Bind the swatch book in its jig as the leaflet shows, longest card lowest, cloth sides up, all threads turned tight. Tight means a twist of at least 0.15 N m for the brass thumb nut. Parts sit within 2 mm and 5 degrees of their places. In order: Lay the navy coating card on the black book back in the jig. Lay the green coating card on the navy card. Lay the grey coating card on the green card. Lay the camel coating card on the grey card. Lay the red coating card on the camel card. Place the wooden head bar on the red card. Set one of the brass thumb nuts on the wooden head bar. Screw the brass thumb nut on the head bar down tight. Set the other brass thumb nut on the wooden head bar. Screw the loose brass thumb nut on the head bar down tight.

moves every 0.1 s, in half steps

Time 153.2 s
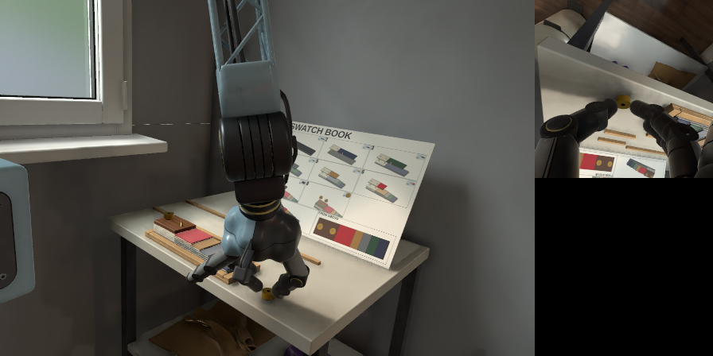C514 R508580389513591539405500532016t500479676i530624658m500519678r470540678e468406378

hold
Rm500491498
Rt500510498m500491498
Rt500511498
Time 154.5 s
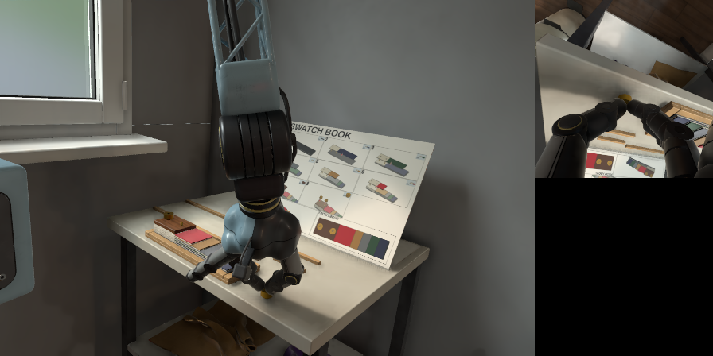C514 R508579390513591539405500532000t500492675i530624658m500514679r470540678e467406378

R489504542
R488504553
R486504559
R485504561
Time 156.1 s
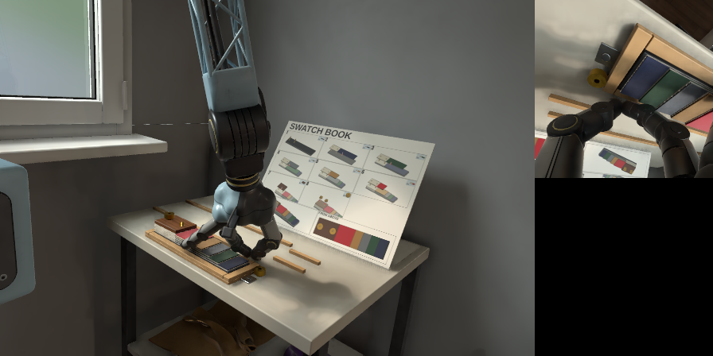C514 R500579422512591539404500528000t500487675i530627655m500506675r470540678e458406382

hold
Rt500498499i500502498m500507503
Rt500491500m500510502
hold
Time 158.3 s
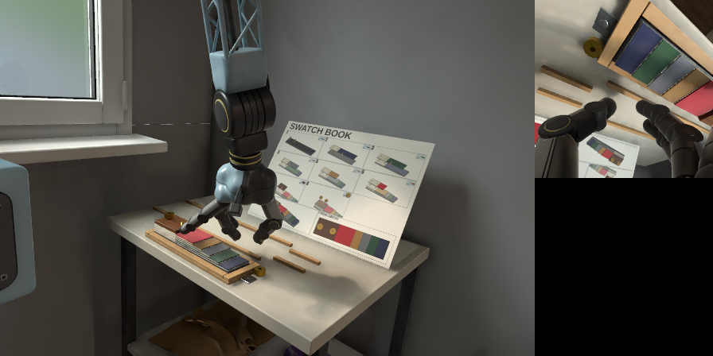C514 R498572429507593536401501517025t500478676i530627655m500525679r470540678e466400373

R495494525496486502500e563500467
R496500519497490501500e557504473
R495504516497492501500e565510471
R493506517496492502500e582516462
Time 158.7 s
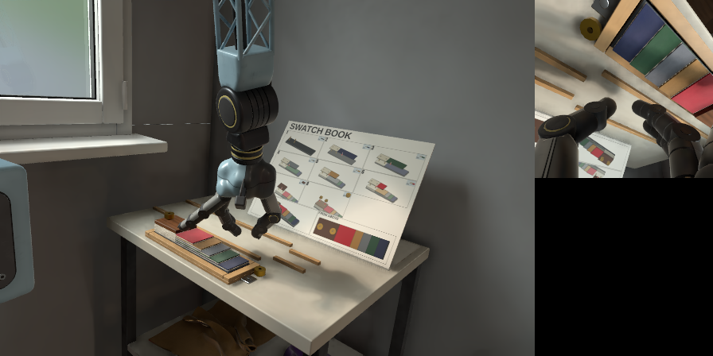C514 R497572433504594534401501510021t500478676i530627655m500521678r470540678e478401367

R495502516498492503500m500499500e594522453
R500496521499492502500e591524451
R498496520500490500500e581528457
R496500519497490501500e570530467
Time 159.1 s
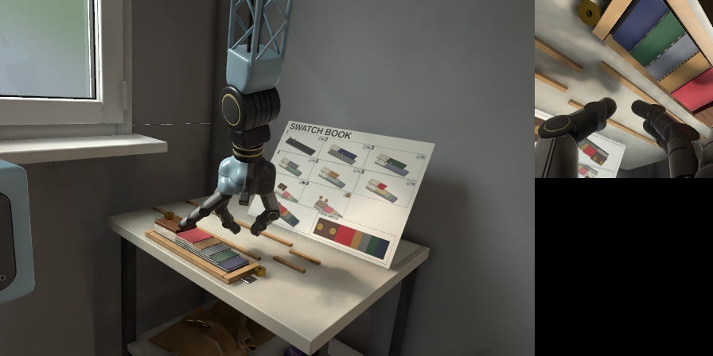C514 R496572437502595532400501504020t500478676i530627655m500521678r470540678e495405359

R496500519497492501500e560530472
R496500519497492501500
R496502519499492502500
R495500525497488501500
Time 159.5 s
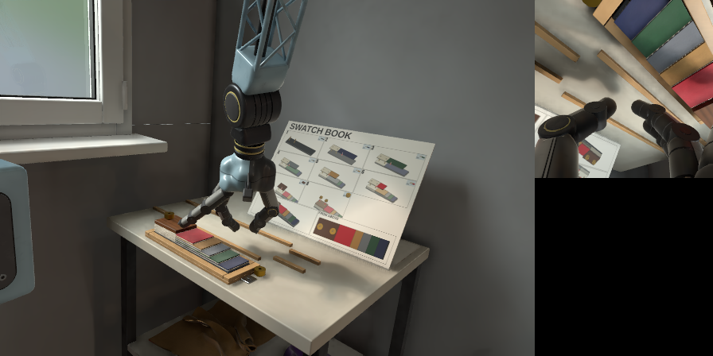C514 R495572440500595530400501498020t500478676i530627655m500521678r470540678e505411355

R487500546493478500500
R481500572489466498500
R473502593487458499500
R466500605485450498500
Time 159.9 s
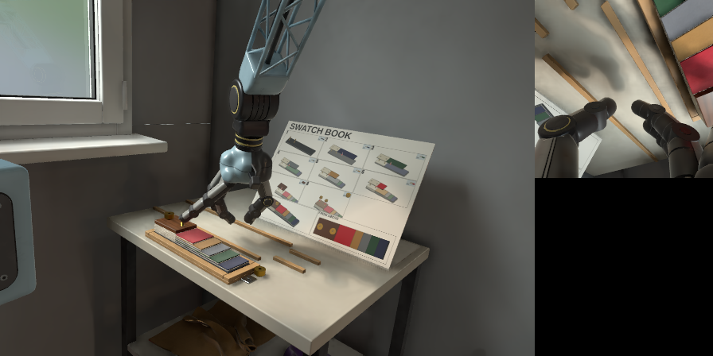C514 R491572455495597522403500474020t500478676i530627655m500521678r470540678e516425356

R462496612484446495500
R462496617485444494500e474584589
R459496618485444489500e452578599
R459496618486444487500e435578603
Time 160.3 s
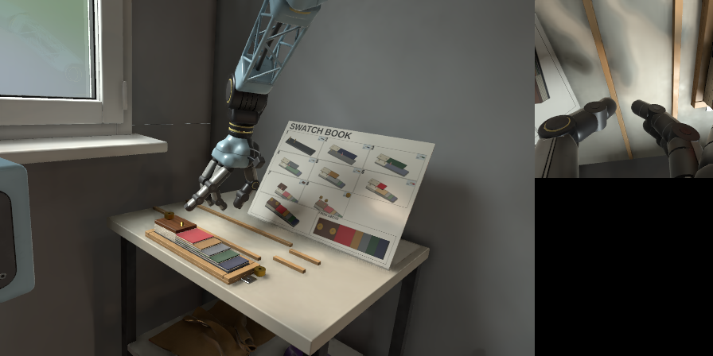C514 R483571477493599508421499439020t500478676i530627655m500521678r470540678e513443372

R465498616489448487500
R473498614491452488500
R482500607493460489500
R495506596498478492500
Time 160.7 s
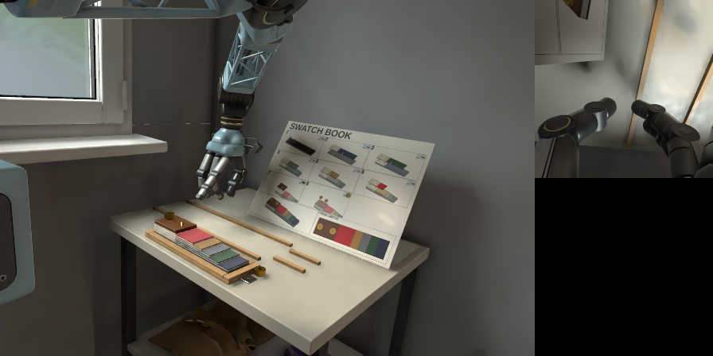C514 R478571499498600499443498418020t500478676i530627655m500521678r470540678e497460391

R507514580501492494500
R511520553
R506522529
R505514512
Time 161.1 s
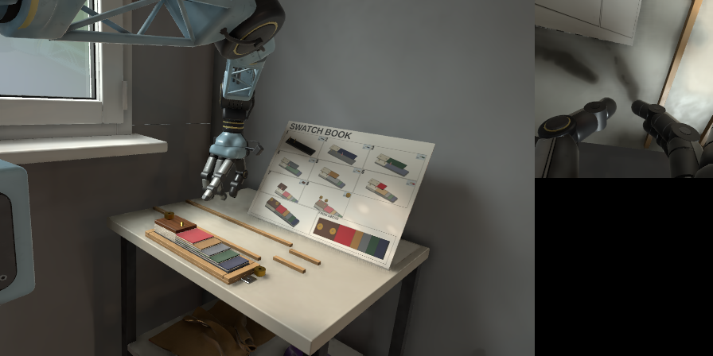C514 R479575509500600499445499417020t500478676i530627655m500521678r470540678e487470399

hold
hold
R503500499
Rt500501500i500498502m500499500r500513502
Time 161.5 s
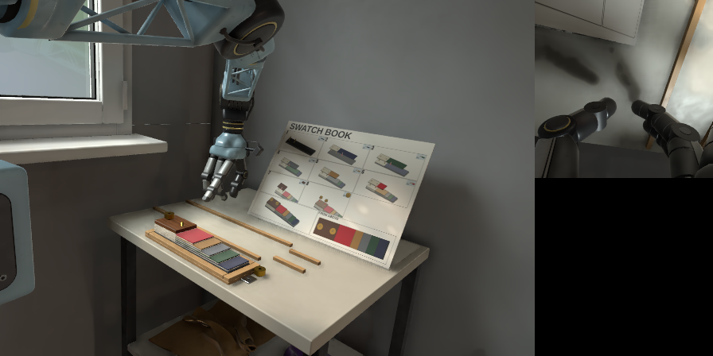C514 R480575509500600500444500417020t500478676i530627655m500521678r470541678e487471399

Rt500502500m500496499r500580483
Rt500501500m500499500r500583478
Rt500502500i500499501m500496499r500564476
Rt500501500m500500501r500521485
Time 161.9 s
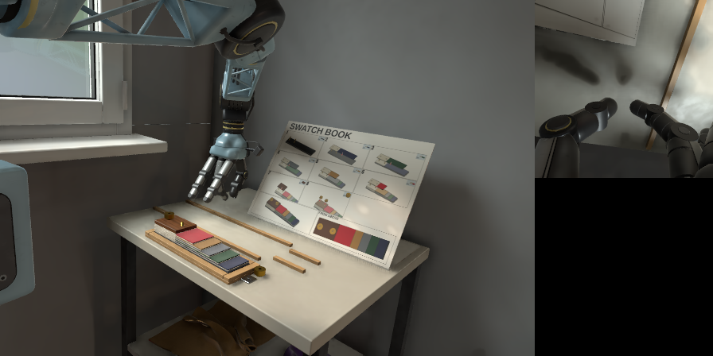C514 R480575509500600500444500417016t500479676i530625657m500518678r470621660e487471399

Rm500500501
Rm500501500r500502498
Rr500502498
R500494500
R500480500
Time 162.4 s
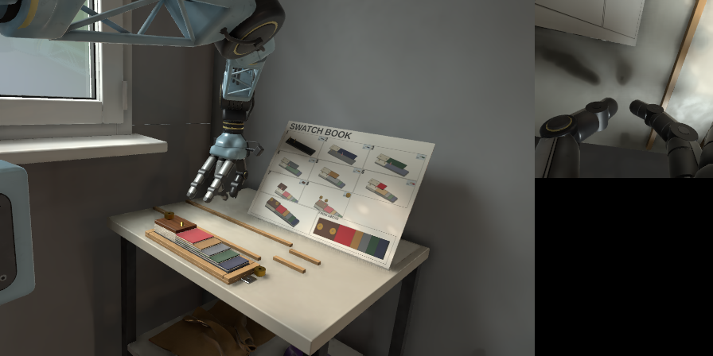C514 R480575509500600500444500417015t500480676i530625657m500518678r470624657e487470399

R501462494
R505444480e525458480
R511438458500502500500
R520454426499506502500
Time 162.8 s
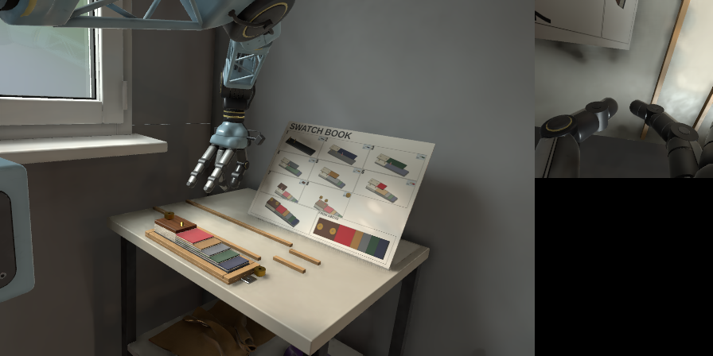C514 R481566505501600500444501417016t500480676i530625657m500518678r470625657e492462395

R525476401499510502500
R529492387499516502500
R527496386499520502500
R525498385497524501500e553436425
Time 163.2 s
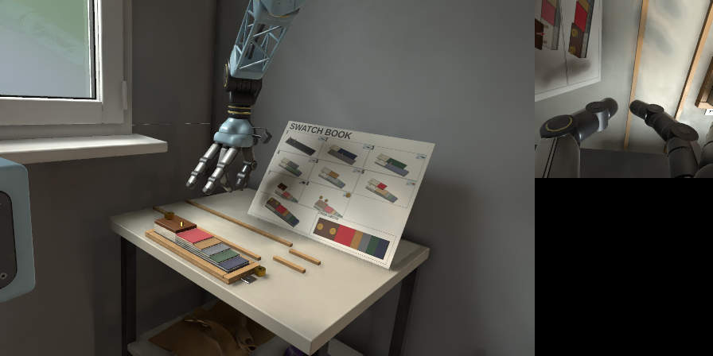C514 R486563484501600501436501423016t500480676i530625657m500518678r470625657e505446380

R528500384497524501500
R531500384497524501500
R530498385499524502500
R527498386499524502500
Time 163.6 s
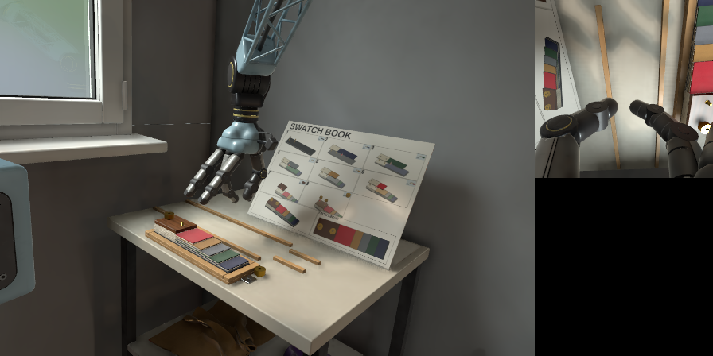C514 R491563462501600501424501435016t500480676i530625657m500518678r470625657e513433365

R529500387499524502500e527448426
R530500385497524501500e524452426
R530500385496526502500
R527498386496524502500
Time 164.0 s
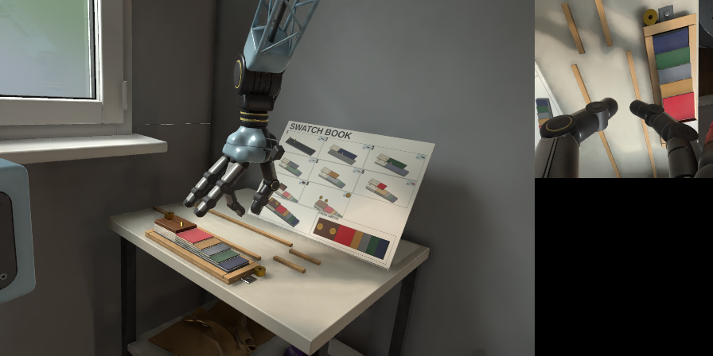C514 R497563439501600501414501449016t500480676i530625657m500518678r470625657e517422351

R527502386499524502500
R526508388499524502500
R525518397499524502500
R518538425497520501500
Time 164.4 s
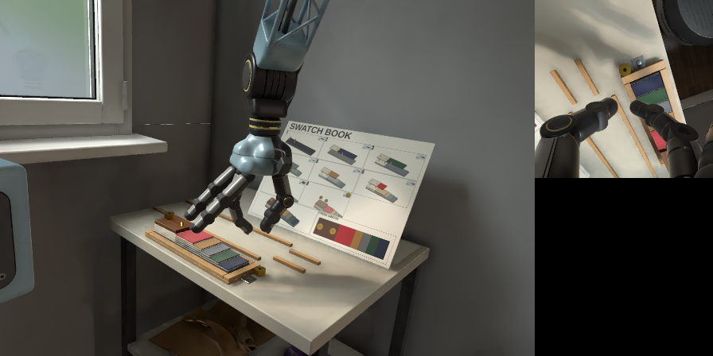C514 R503564417500600501407500464016t500480676i530625657m500518678r470625657e518412337

R513554454498516499500
R504554481e512526516
R501538494500504500500e511524513
R501518498
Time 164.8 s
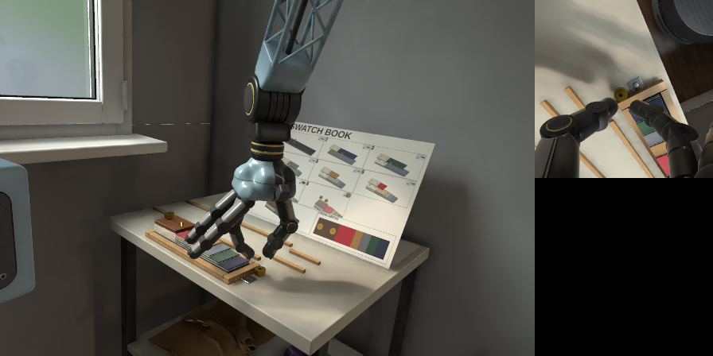C514 R504574411500600500404500471016t500480676i530625657m500518678r470625657e520416339

hold
hold
hold
R500500500
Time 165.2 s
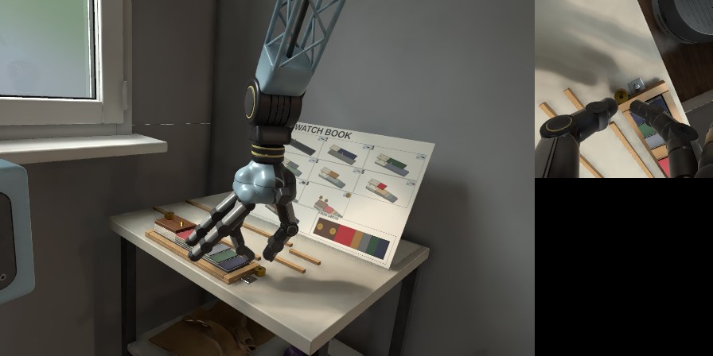C514 R504574411500600500404500472016t500480676i530625657m500518678r470625657e520416339

R500502500
R502506501
R503508499500498500500
R503508499
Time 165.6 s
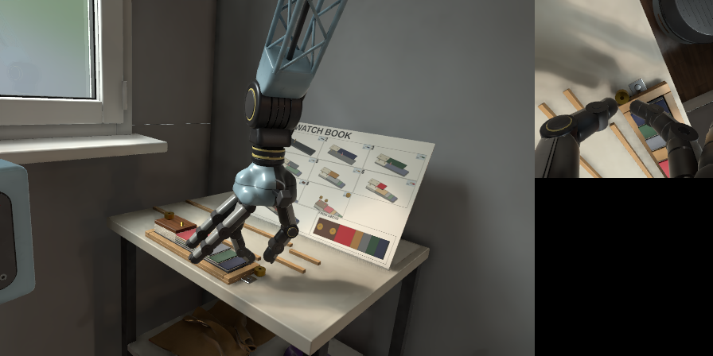C514 R505576411500600500404500471016t500480676i530625657m500518678r470625657e520417340

R503508499
R503508499
R503510499499498502500
R503510499
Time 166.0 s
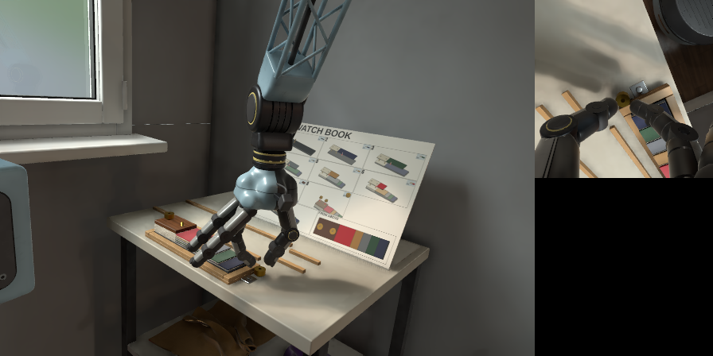C514 R505577411500600500405500470016t500480676i530625657m500518678r470625657e521418340

R500510500
R500508500
R498506499
R500500500
hold
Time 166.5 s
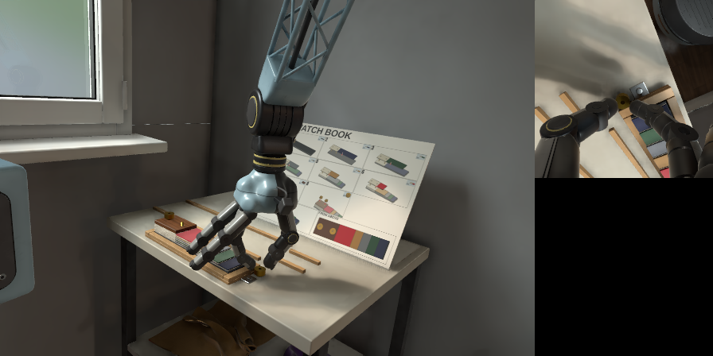C514 R505579411499600500405499470015t500480676i530625657m500518677r470625657e522419341

Rm500501501
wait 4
Rt500504500m500497500
Rt500505500m500496500
Rm500495500
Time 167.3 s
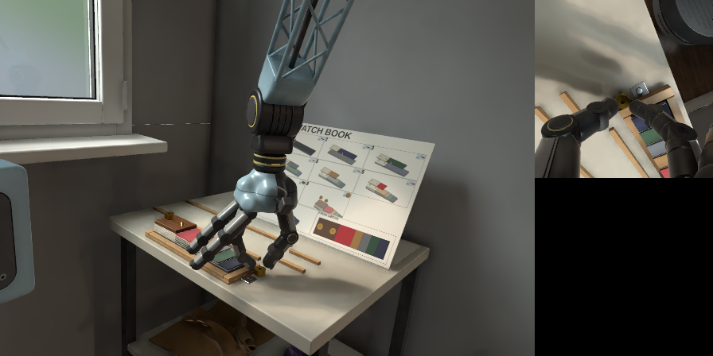C514 R505578411499600500405499470013t500481676i530625657m500517678r470625657e522419341

Rt500505500m500495500
Rt500505500m500496500
Rt500505500m500495500
Rt500505500m500495500
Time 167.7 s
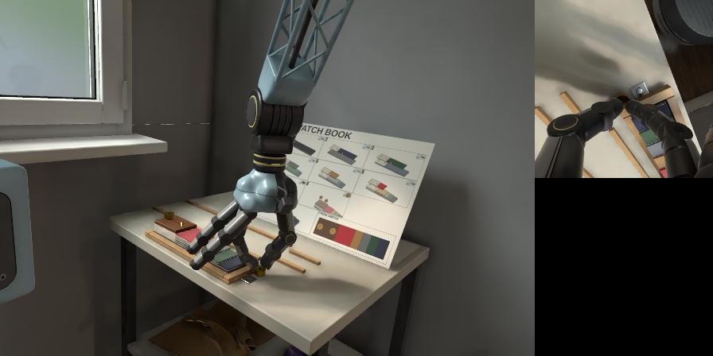C514 R505578411499600500405499470001t500487676i530625657m500512678r470625657e522419341

Rt500504500
Rt500502499m500498499
Rt500508496i500497503m500487494r500495504
Rt500515492i500493506m500477488r500493506
Rt500518490i500491508m500472484r500493506
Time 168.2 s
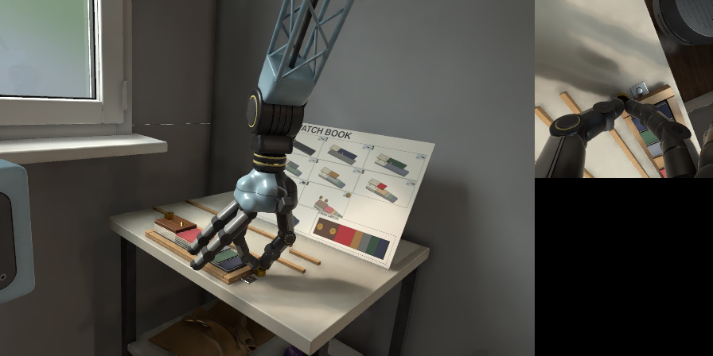C514 R505578411499600500405499470000t500488676i530622659m500511678r470621660e522419341

Ri500492507r500492506
R500496500i500492506r500492506
R500484500i500492506r500492506
R495470504501494498500i500494504r500492505
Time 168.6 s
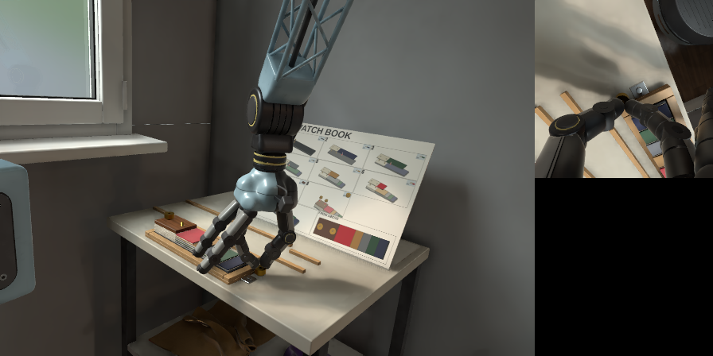C514 R505577411499600500405499470000t500488676i530610669m500511678r470612667e521418340

R479456513501482498500r500492505
R460452525500468500500i500499500r500492505
R438460538498458499500i500497502r500492505
R423472548500452500500i500495503r500492504
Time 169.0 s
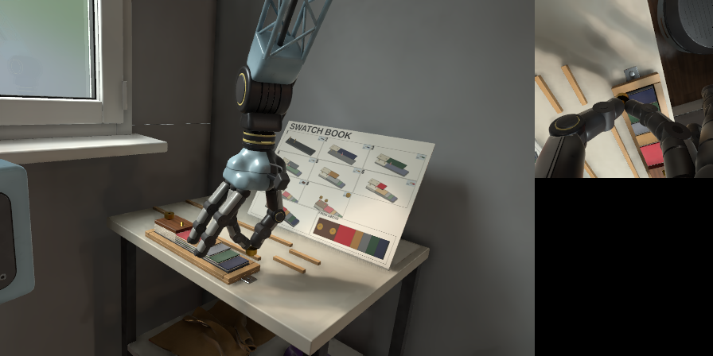C514 R498569415500600500412500452000t500488676i530608670m500511678r470603673e518414340

R413482554500450500500e487514543
R415484555499452502500e488520544
R415484555500452500500i500498501r500497501e483520548
R414484556500452500500
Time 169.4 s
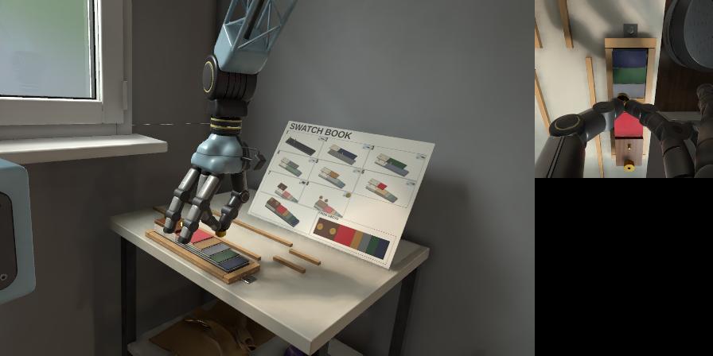C514 R481565426500600500433500426000t500488676i530603673m500511678r470597675e515417349

R413484554500450500500i500498501
R417484551502452501500
R424488546502458501500
R438490538500466500500i500498501e485522538
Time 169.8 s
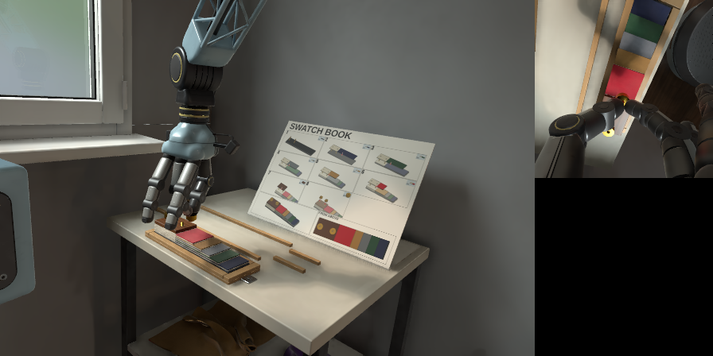C514 R464562436500600500461500408000t500488676i530602674m500511678r470595676e510421359

R458494529500476500500
R472498516502484501500
R486500508
hold
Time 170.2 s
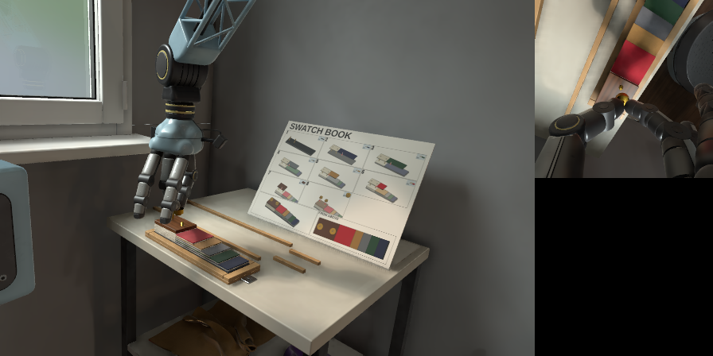C514 R458562440500600500473500404000t500488676i530600674m500511678r470595676e509423363

Ri500498501
hold
hold
R503500499
R505504499
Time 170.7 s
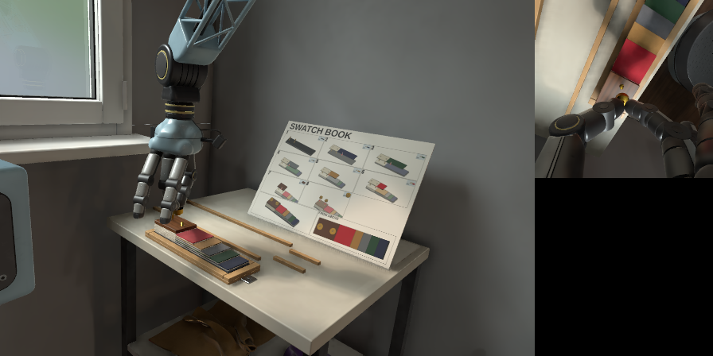C514 R458562440500600500473500404000t500488676i530599675m500511678r470595676e509423363

R507506500
R507506500
R507506500498498499500
R508506498
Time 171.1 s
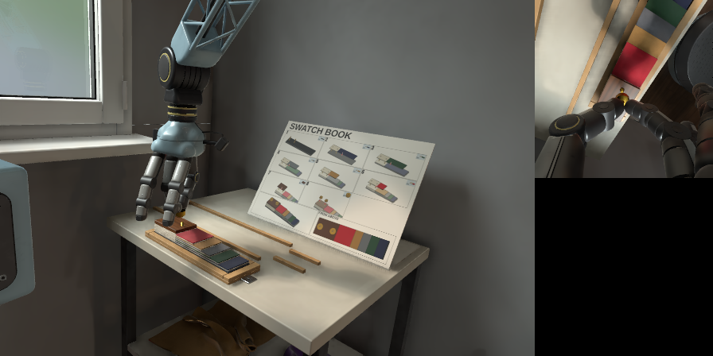C514 R459563440500600500473500404000t500488676i530599675m500511678r470595676e509424363

R507508500
R507508500
R505508499
R503508499
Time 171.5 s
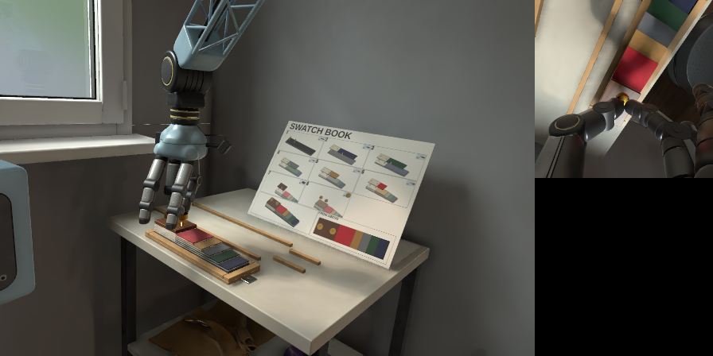C514 R461565440501600500474500404000t500488676i530599675m500511678r470595676e510425363

R501508498
R500508500
R500508500
R500500500
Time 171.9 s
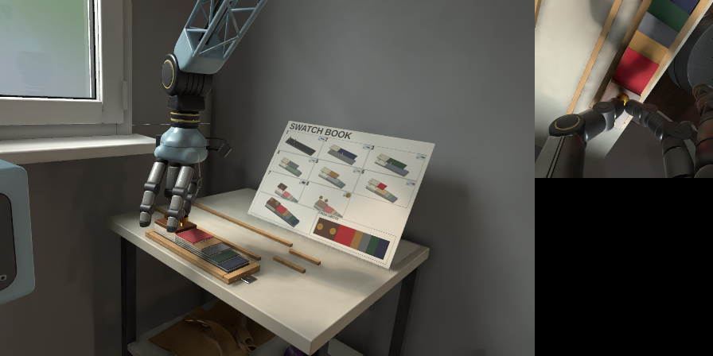C514 R461566440501600500474500404000t500488676i530599675m500511678r470595676e510426364

hold
hold
hold
hold
